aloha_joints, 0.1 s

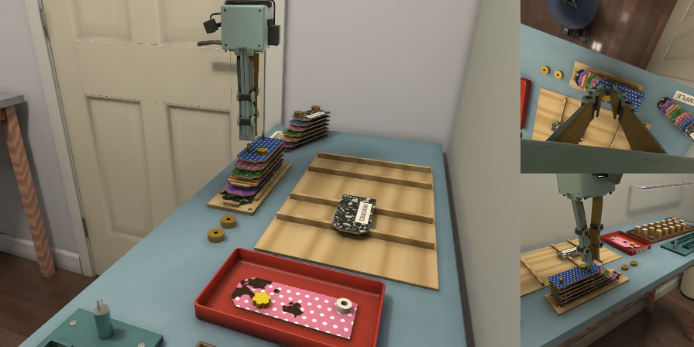R joints -49 31 108 -1 42 38, 500 535 1047, 0 -1 -100, -21 98 -2, 19. Torso joints 145. Camera 808 -215 1302, -32 86 -41, 94 35 1
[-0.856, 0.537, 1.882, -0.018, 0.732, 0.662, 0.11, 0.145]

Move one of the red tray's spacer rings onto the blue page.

[-0.852, 0.543, 1.889, 0.007, 0.710, 0.669, 0.09, 0.145]
